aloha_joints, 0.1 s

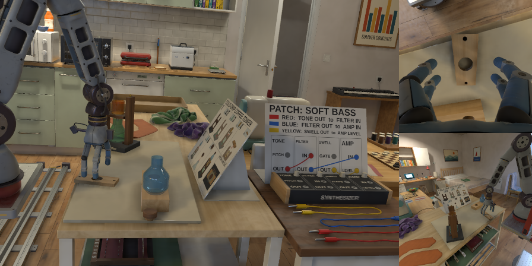R joints -29 15 144 1 21 -47, 574 157 62, -1 0 -100, 26 97 0, 106, tips 18 -61 146, 18 61 146, -18 61 146, -18 -61 147. Torso joints 373. Base. Camera 663 -1099 547, 19 95 -27, 98 -17 8
[-0.509, 0.269, 2.512, 0.013, 0.365, -0.814, 0.84, 0.018, -0.061, 0.146, 0.018, 0.061, 0.146, -0.018, 0.061, 0.146, -0.018, -0.061, 0.147, 0.373, 0.000, 0.000, 0.000]

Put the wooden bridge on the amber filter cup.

[-0.513, 0.269, 2.511, 0.004, 0.367, -0.803, 0.84, 0.018, -0.061, 0.146, 0.018, 0.061, 0.146, -0.018, 0.061, 0.146, -0.018, -0.060, 0.147, 0.373, 0.000, 0.000, 0.000]
